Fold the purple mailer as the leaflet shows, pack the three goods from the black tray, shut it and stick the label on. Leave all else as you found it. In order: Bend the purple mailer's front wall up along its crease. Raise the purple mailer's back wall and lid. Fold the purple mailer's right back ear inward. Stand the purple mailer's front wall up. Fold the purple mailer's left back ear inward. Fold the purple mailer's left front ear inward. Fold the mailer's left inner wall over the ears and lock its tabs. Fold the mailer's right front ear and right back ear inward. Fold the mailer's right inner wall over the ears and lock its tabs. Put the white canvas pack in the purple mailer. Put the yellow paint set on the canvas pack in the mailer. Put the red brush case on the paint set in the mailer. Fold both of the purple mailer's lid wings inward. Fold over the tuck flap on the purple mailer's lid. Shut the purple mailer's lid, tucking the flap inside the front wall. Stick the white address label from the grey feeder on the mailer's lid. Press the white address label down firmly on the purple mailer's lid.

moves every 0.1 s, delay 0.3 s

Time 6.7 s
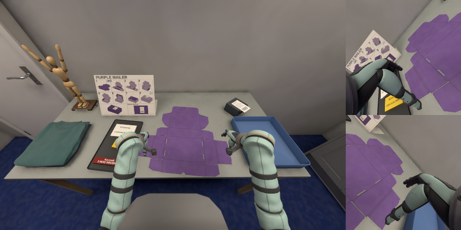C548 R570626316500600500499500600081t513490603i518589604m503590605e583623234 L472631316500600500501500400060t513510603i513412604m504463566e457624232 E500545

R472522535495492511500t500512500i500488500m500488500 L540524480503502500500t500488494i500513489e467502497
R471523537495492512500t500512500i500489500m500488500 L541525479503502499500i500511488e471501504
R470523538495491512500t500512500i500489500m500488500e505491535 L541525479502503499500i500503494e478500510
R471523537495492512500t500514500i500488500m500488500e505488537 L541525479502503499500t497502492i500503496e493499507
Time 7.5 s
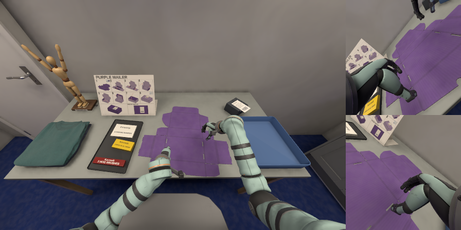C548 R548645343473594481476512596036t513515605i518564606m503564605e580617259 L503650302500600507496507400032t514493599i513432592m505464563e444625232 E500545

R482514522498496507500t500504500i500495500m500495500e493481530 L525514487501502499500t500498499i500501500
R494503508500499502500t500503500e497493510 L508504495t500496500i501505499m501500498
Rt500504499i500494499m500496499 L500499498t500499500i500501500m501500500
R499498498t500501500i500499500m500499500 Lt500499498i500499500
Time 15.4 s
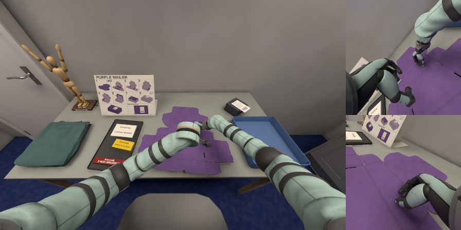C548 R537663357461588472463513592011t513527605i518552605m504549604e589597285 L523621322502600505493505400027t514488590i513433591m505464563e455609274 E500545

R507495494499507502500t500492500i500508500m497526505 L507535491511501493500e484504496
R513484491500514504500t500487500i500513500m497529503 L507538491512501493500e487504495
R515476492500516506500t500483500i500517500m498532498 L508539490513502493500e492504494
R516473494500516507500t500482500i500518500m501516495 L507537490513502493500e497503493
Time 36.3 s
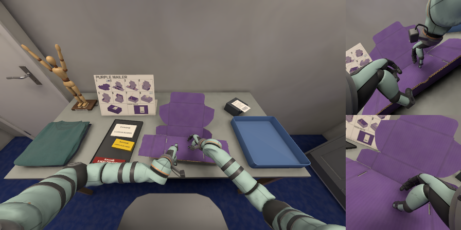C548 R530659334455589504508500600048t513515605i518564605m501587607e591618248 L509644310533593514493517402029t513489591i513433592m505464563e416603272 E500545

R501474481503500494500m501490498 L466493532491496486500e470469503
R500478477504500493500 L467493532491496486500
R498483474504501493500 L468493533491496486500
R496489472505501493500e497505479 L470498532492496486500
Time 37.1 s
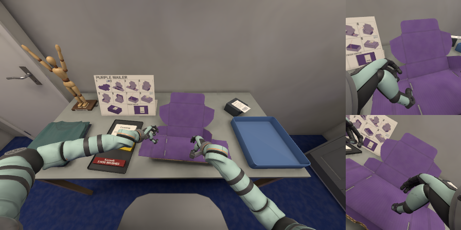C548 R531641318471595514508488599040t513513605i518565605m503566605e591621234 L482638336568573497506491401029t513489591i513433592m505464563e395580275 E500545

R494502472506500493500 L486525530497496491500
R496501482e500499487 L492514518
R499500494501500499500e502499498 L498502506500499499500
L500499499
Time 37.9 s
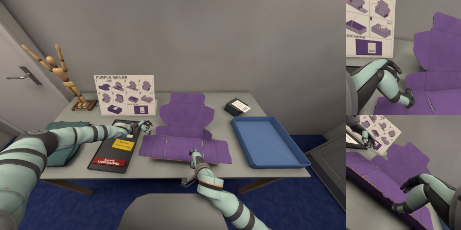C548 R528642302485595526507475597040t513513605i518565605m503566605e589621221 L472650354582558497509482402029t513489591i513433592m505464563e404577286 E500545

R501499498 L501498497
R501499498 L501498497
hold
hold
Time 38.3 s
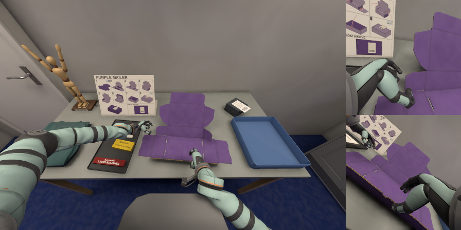C548 R528642302485595526507475597040t513513605i518565605m503566605e589621220 L472650353582558497509482402029t513489591i513433592m505464563e403577285 E500545

hold
Lt500500501i500499502
Lt501503506i500494507m499499509
Lt503510511i502486512m498488529
Lt499517511i503485510m498469539
Lt499517507i504488506m499451532
Li504495502m500463515
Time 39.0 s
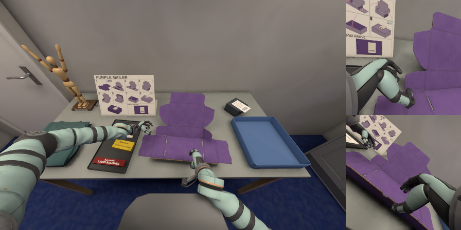C548 R528642302485595526507475597040t513513605i518565605m503566605e589621220 L472650353582558497509482402033t514491594i513428597m505464568e403577285 E500545

Lt500504500i502497500m500478502
Lt500502500i501498500m500489499
hold
hold
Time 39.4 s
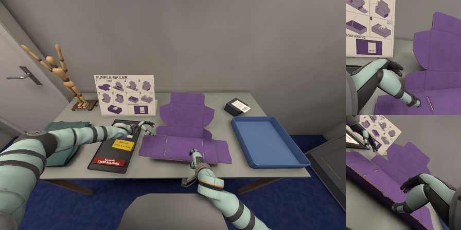C548 R528642302485595526507475597040t513513605i518565605m503566605e589621220 L472650353582558497509482402081t513509604i517412605m503418606e403577285 E500545

hold
R502512504499500500500t500504500i500495500m500495500 L501502499t500494501i500507501m500506500
R503524509498500500500 L501507499t500493501m500510500
R504528511498500501500t500504500i500495500m500495500 L501509499i500507500m500505500
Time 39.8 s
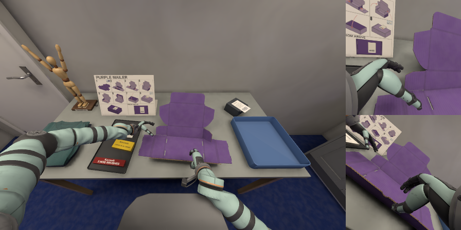C548 R528642302485595526507475597040t513513605i518565605m503566605e589621220 L472650353582558497509482402081t513511603i518411604m503411605e403577285 E500545

R504527511498500501500t500504500i500495500m500495500e505500512 L501508499i500504500m500505500
R503523508498500500500t500504500i500495500m500495500e503500512 L501508499
R501518505497500500500t500505500i500495500m500495500e500500509 L502508499t500498500
R501516504497500500500t500505500i500495500m500495500e499500507 L502507499t499498499
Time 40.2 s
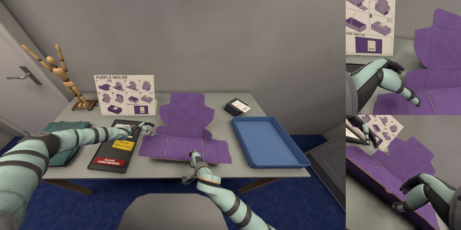C548 R529653306484596523507478597031t513517605i518560605m503561605e591621224 L473653353582558497509482402073t513505604i518420605m503418605e405580285 E500545

R501516503497500500500t500505500i500495500m500495500e499501507 L503507498t499498500i500502500m500501500
R501510503495500501500t500505500i500495500m500495500e498501508 L503507499501499500500t500491501i500507501m500504500
R501502502493500501500t500505500i500495500m500495500e498501508 L504506499t500498500i500501500m500501500
R500499501493500501500t500500499i500495500m500494500 L505505498t500500499i500498500m500499500
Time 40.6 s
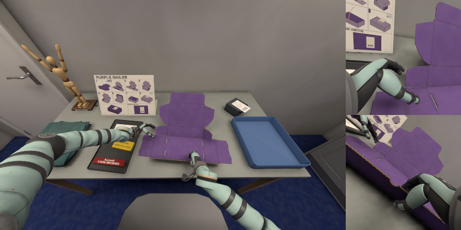C548 R530663309484597518507483598018t513523605i518553605m503554605e590621228 L473658353582558497509482402067t513501605i517421605m503421605e408582286 E500545

R500499502493500501500t500499500i500495500m500494500 L506503498t500503499
R500500502493500500500i500495500m500499500 L508501498
R500501501493500500500i500494500 L509500497
R501502500494500501500t500507498i500496498m500497498 L509500497
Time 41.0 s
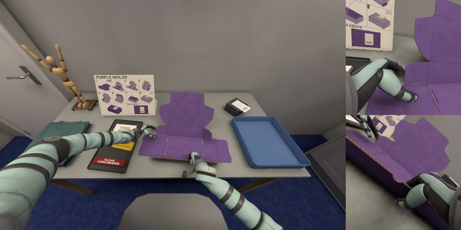C548 R530664310483598508508494600010t513525604i518548606m503548606e589621231 L475661353582557498510483402064t513499604i517422606m503422605e410586285 E500545

R501504499496500500500t502518494i499490495m500493497 L509500496
R500505499496500500500t503526489i498483491m501489496 L506495490
R500506498496500500500t503522490i498483490m501491496 L503489483
Ri498484491 L501487479
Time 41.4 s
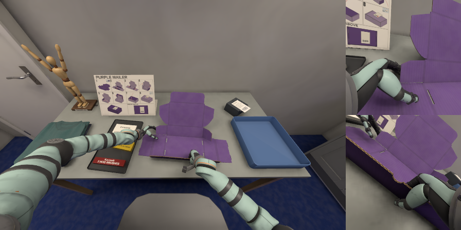C548 R530664311482598500508501600006t513527604i518545606m503547605e588622234 L479662352582558498510483402066t513500604i517422606m503421605e411588283 E500545

Rt502521490i498485492m500493498 L502487479500501500500
L505488480500503500500
Rm500494498 L510489482500505500500i501501500
L513491484500507500500
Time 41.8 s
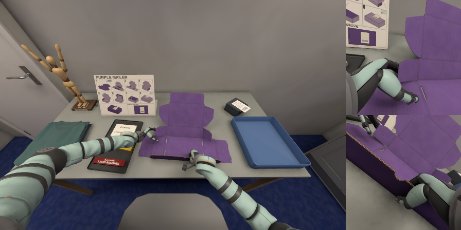C548 R530665311483598497508505600000t514532603i518542604m504543603e588622235 L480658345581558498510483402066t513500604i517421605m503421605e404592275 E500545

L517492487500508499500
L520493491500509499500
L522494495500510500500i500502500
L523496500500509500500
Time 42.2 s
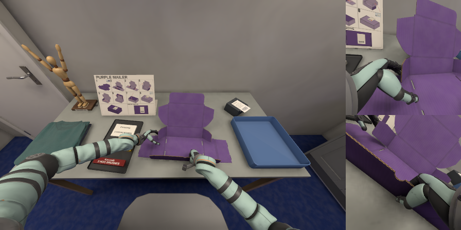C548 R530665311483598497507505600000t514532603i517542604m505543603e588622235 L485654338581558492502483401067t513500604i518420605m503421605e402590275 E500545

L521498504500508500500i500502500
L513498504
hold
Rm499495499 L500499499
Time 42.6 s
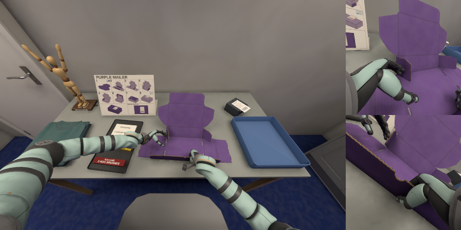C548 R530665311483598497507505600000t513532603i517542604m505543603e588622235 L494652336580557481489483402066t513500604i518422605m503421605e409583286 E500545

L500499499500501500500
Li500499500
hold
L501499499
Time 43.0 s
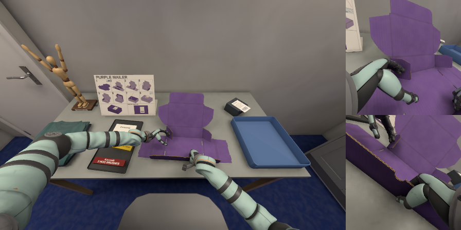C548 R530665311483598497507505600000t513532603i517542604m504543603e588622235 L496652337579558479486483402065t513500604i518423605m503421605e410582288 E500545

L494499491500499500500t500506500i500493500m500494500
L484499481500497500500t500511499i501487498m500489500
L478499476500496500500i501487497
L477498475500496500500i500491497
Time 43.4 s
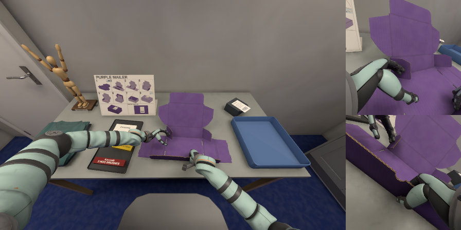C548 R530665311482598497507505600000t512532603i517542604m503543603e587622235 L496652336579557478486483403066t513500604i518422605m503421605e409582286 E500545

L476495484500494500500i500498500e477505471
L473490499499491501500i499502501e480499477
L474487506498487501500e484503475
Rt503522489m501496500 L477487505498485502500e488511470
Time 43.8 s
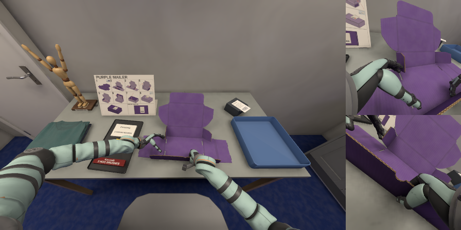C548 R530665311483598497507505600000t512532603i517542604m503543603e588622235 L485652327580558485494483402081t513511603i518407603m503411605e397588271 E500545

L485492488499484503500
L495500467501484504500
L499508466502487503500
L501518478501492502500
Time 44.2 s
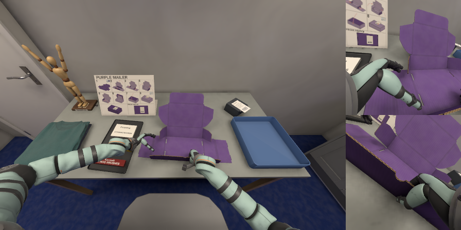C548 R530665311483598497507505600000t513532603i517542604m504543603e588622235 L475647328580560498513480403081t513511603i518410604m503410605e392594256 E500545

L502526489501496501500
L501529497
L500521506501499500500
L498508517502498501500
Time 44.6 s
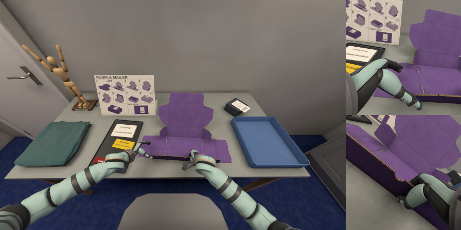C548 R530665311483598497507504600000t513532603i517542604m504543603e588622236 L474653317577563512529483406081t513511603i518410604m503410605e397606239 E500545

L497501523503498502500e505501515
L498500524503498501500
L503498523504501502500
L509497522506505503500
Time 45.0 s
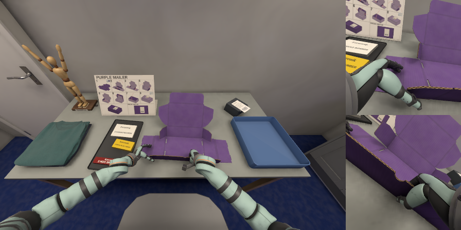C548 R530665311483598497507505600000t513532603i517542604m504543603e588622235 L473661322576563516532486406081t513511603i518410604m503410605e401609241 E500545

L515497519506509503500t500498501
L519496514506511503500
L522495509505513502500
Ri499484491m500497500 L526494503505514502500t501497501
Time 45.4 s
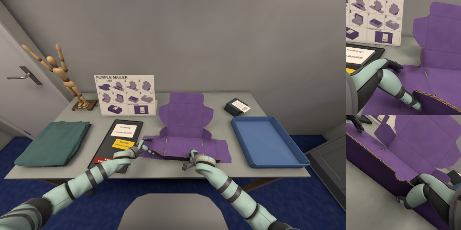C548 R530665311483598497507505600000t513532603i517542604m504543603e587622235 L475661332575564517527493404081t512512603i518410604m503410605e404608251 E500545

L527494500505515501500
L526494499504515501500
L524495498503511501500t502500500
Ri498485492m500498500 L523496496503506501500i501501501
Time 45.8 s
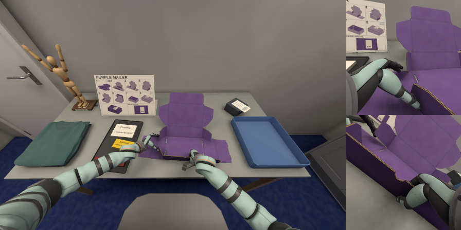C548 R530665311483598497507505600000t513532603i517542604m504543603e588622235 L485659335575566507507502400081t512510603i518410604m503410605e406604262 E500545

L522497495
L522498495501501500500t503501500
L521499495t503501500
L521500494501500500500
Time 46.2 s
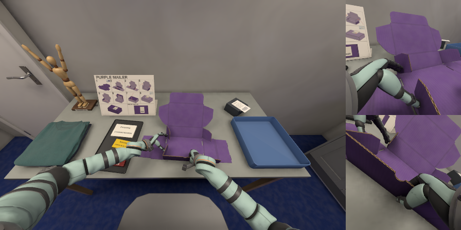C548 R530665311483598497507505600000t513532603i518542604m504543603e588622235 L496658334574567500493507401081t512509603i517410604m503410605e410603267 E500545

L517500498500500500500t502501500
L510499505498500500500
L506500508497500500500
L506501508497500500500t500501500
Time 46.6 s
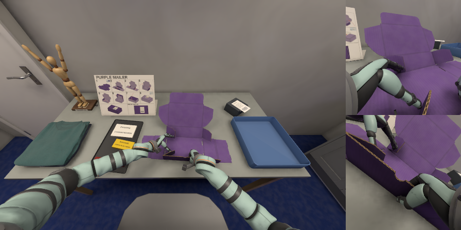C548 R530665311483598497507505600000t513532602i518542604m504543603e587622235 L505658332574567500492508401081t514510604i518412605m503410605e416607267 E500545

L504500506t499501500
hold
Lt499501500m500499500
Lt498501500
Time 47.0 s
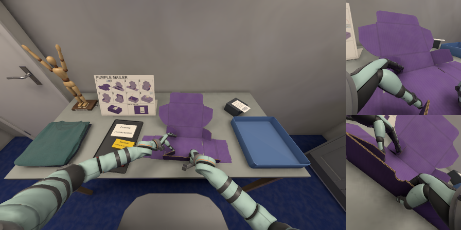C548 R530665311483598497508505600000t513532602i518542604m504543603e587622235 L507659335575567497492505400081t515510603i518413605m503411605e419605272 E500545

hold
Lm500499500
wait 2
Ri498484491m500498501 L499498500
Lt498501499m500498499
L500499499
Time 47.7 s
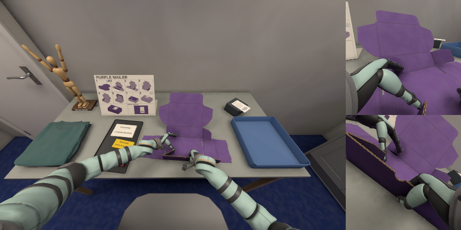C548 R530665311483598497507505600000t513532602i518542604m504543603e587622235 L507659336574567497492505400081t513510603i518413605m503411605e418605272 E500545

Rm500499502 Lt499502499
L494498499499499500500t500496501i500504500m500504500
L476496497498497500500t500490501i500509500m500510500
L459493494498495500500t500488501i500511500m500513500e467490487
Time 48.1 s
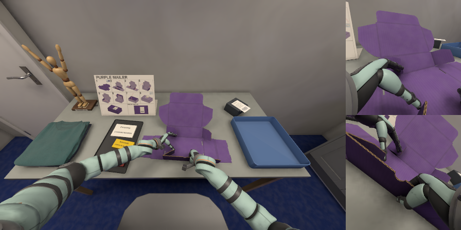C548 R530665311483598497507505600000t513532603i518542604m504543603e587622235 L507659336574567497492505400081t512510603i518413605m504410605e418605272 E500545

L454491491498495500500m500513500
L457491487498494500500t501493499i500508499m500513500
L465488477497489499500t500496499i500504500m500505501
L474485468497485498500t500498499i500505500m500505500
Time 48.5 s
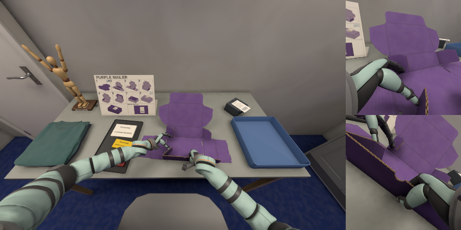C548 R530665311483598497507505600000t513532603i518542604m504543603e587622235 L494657334574567500498502400064t512499606i518424606m504421605e406601266 E500545

L478483463497483498500t500496500i500503500
L481484461497482498500t500496500e495513436
L485488461498482497500t500493500i500505500m500502500e504513437
L489496464498482497500t500500499i500501500m500500501
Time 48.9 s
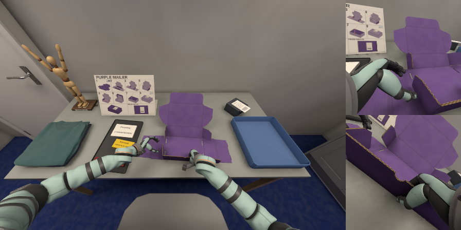C548 R530665311483598497507505600000t513532603i518542604m504543603e588622235 L480651323575566510516497401052t513494605i518430605m504430605e397605244 E500545

Rt503523489m500500502 L495506468498482498500t500499500
R501503499498500501500 L500515473499483498500t500501500i500498500
R501496500496500501500 L502521480499486498500
R501489501493500501500 L503523489499490499500m500500499
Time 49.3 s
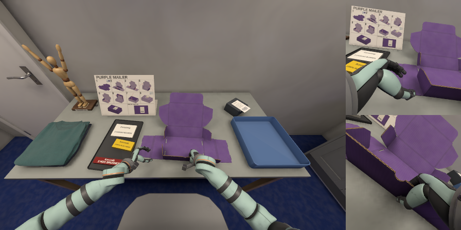C548 R530664311483598497507505600000t513532603i518542604m504543604e588622235 L473648307572564528542492410045t513490604i518433605m504431605e404611217 E500545

R500483504490501501500e493500514 L504525498e520507492
R500481506487501501500 L503522504e510505504
R500480508485500501500 L501511504
R501480509485500501500 L500502504
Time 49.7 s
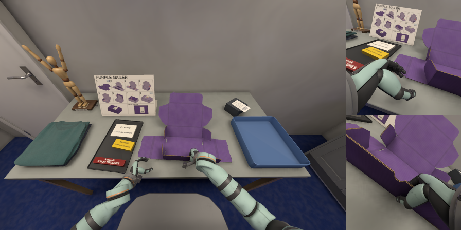C548 R530661311482598489508513599000t513532603i518542604m504543604e585622239 L473657300567563540558490419046t513490604i518431605m504431605e416615205 E500545

R501481508485500501500 L503499510500499500500
R500483507487499501500e490496524 L506499516
R500490504493500501500e499496516 L507499519
Re501499505 L507499520
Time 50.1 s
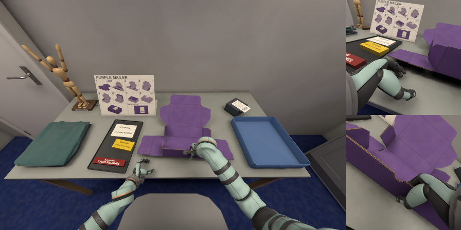C548 R530653314481593468508534594000t513532603i518542604m504543604e578622248 L474662302567563540558490419046t513490604i518431605m504431605e419617207 E500545

R501499500 L506499519
L506498516
L503498508
hold
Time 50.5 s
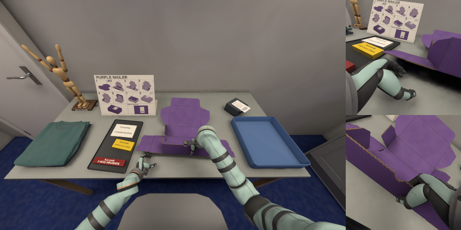C548 R530650315481589460507542590000t513532603i518542604m504543604e577621252 L477663312567562541558490419046t513490604i518431605m504431605e421620215 E500545

hold
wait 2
R500507495506500500500
R500515491513500500500 L501498500500501500500
R500517489515500500500 L502493500502505503500
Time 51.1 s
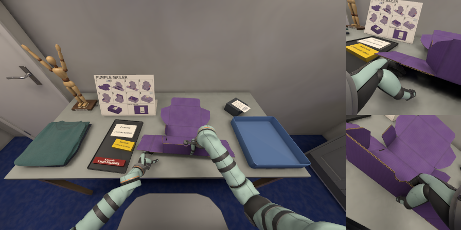C548 R530650315481589460508542590000t513532603i518542604m504543604e577621252 L478662314567563541558490419046t513490604i518431605m504431605e422620217 E500545

R500516490514500499500 L503487500504510506500
R499516492512500499500 L503485500505513508500
R499516494511499500500t504523488i498483490m500498499 L503485501505514508500e474489521
R499516495511499500500 L503485502505515508500
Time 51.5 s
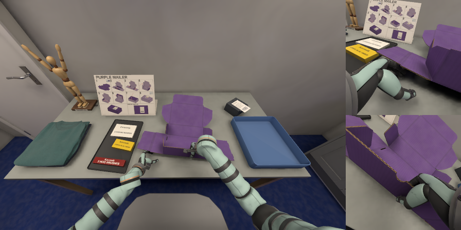C548 R530656313481595477508525596000t513532603i518542604m504543605e584622243 L478661315567564538554494416046t513490604i518431605m504431605e418619220 E500545

R500516495509500500500 L502485503505516509500
R500513496504500500500 L503484503505516509500
R500510497501500500500m500500501 L503484503505515509500
R500509498 L503485504506515509500
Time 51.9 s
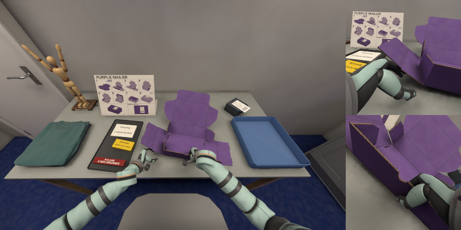C548 R530663311483598494508508599000t514532603i518542604m504543604e588621236 L480655315566570529535506406046t513490604i518431605m504431605e407614230 E500545

Rt502522489i498486492m500493497 L504485505506516509500
L505485505506515509500
L505486506507514509500t500501500i501499500m500499500
L507487506508515508500i501498500
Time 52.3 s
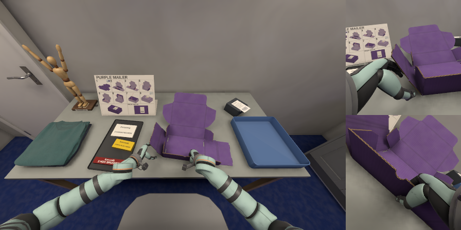C548 R530665312483598497508504600000t514532603i518542604m504542603e588622237 L481649317561577520510518402046t513490604i517431605m504431605e398606242 E500545

L508487505508515508500t500503500i501496500m500497500e492480527
L510488506509514509500e496482526
L512490507510513509500i500496500e500486524
L513493507510513508500t500503500i500494500m500497500
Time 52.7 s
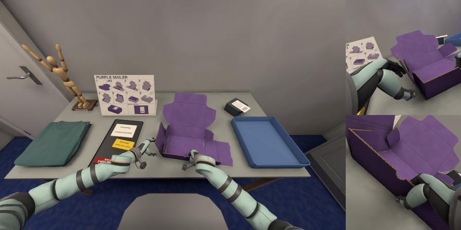C548 R530665311482598497507504600000t513532603i518541603m503541602e588621236 L483644319554583516485528405048t513491604i518431605m504430605e394598253 E500545

L514496507510513508500
L515500507510513507500t500505500i501492500m500495500
L514504507511512506500t500503500i501495500m500498500
L512507508514510504500t500504500i501493499m500496500
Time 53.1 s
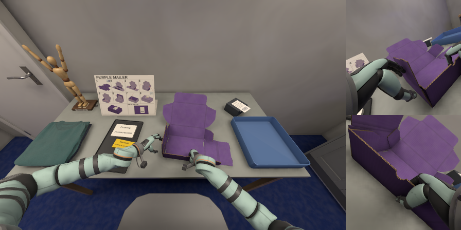C548 R530665311482598497507504600000t513532603i518541603m503541602e588621236 L487641322546587519462539416054t513494604i518426605m504427605e395593263 E500545

L511509508516509501500t500503500i501494499
L510510507517508500500t500503500i501493499m500497500
L508510506515507500500
L504507504509504500500
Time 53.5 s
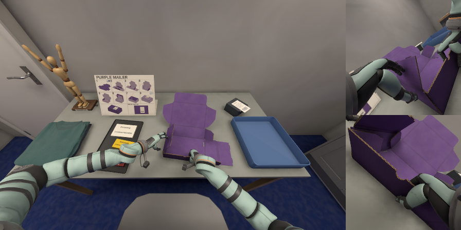C548 R530665311482598497507504600000t513532603i518541603m503541602e589621236 L492643326543585529446550433063t512498604i517421605m504423605e400598264 E500545

Li501500500
Li501502500
Li501503501
Rt502517493i499490495m501496499 Li501505501
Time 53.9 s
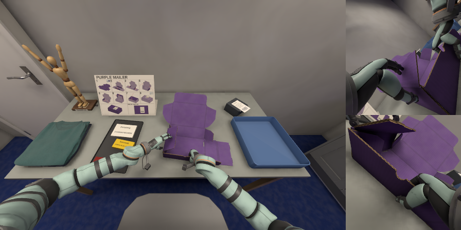C548 R530665311482598497507504600000t513532603i518541603m503541602e588621236 L495646328546579540441561448069t512500604i518415604m504421605e404605258 E500545

R501506497500501500500t501506498i499496499m500499500 L502499501500500501500i500506501
R501503497501503500500t500499500i499500500m500501500 Li500506501
R500501497501503500500t499499500i497501500 L501500500i500506501
R501499497501502500500t500498500i499502499m500502500 L500500499i500506501
R501497497502503500500t500498500i500502500m499503501 Li500507501
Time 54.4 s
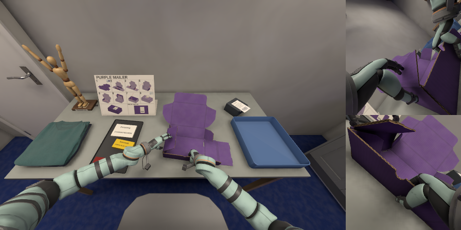C548 R530665311482598498509503600000t514531603i520542604m503542602e588622235 L495646328546579541441561448068t512500604i518417605m504421605e404605258 E500545

R500493498502503500500t500498500i500503500m499503500 Li500506501
R499479498503501500500t500492500i500511501m499511501
R500466499503500499500t499488501i500515501m500513502e499500498 Li500505501
R501461499503500499500t499488501i500513501m501513502e498501500
